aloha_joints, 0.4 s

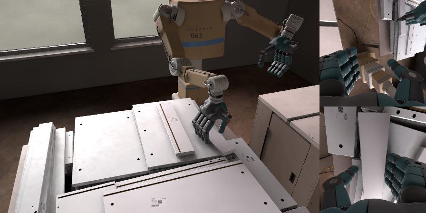R joints 51 6 55 8 -101 92, 663 -176 867, 3 -2 -100, 16 -99 3, 87, tips 0 -58 180, 43 55 184, 14 55 184, -14 55 184, -43 55 184. L joints 20 59 120 -89 95 -50, 439 265 1061, 14 -49 -86, -7 -87 48, 90, tips 0 59 180, 43 -56 184, 14 -56 184, -14 -56 184, -43 -56 184. Torso joints 549. Camera 1590 -705 1683, -81 23 -54, 28 96 -1
[0.348, 1.034, 2.097, -1.553, 1.663, -0.868, 0.57, 0.000, 0.059, 0.180, 0.043, -0.056, 0.184, 0.014, -0.056, 0.184, -0.014, -0.056, 0.184, -0.043, -0.056, 0.184, 0.893, 0.102, 0.965, 0.145, -1.771, 1.605, 0.56, 0.000, -0.058, 0.180, 0.043, 0.055, 0.184, 0.014, 0.055, 0.184, -0.014, 0.055, 0.184, -0.043, 0.055, 0.184, 0.549]

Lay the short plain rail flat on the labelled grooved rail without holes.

[0.351, 1.029, 2.093, -1.556, 1.668, -0.869, 0.58, 0.000, 0.059, 0.180, 0.043, -0.057, 0.184, 0.014, -0.056, 0.184, -0.014, -0.056, 0.183, -0.043, -0.056, 0.183, 0.889, 0.101, 0.956, 0.143, -1.750, 1.599, 0.56, 0.000, -0.058, 0.180, 0.043, 0.055, 0.184, 0.014, 0.055, 0.184, -0.014, 0.055, 0.184, -0.043, 0.055, 0.184, 0.549]
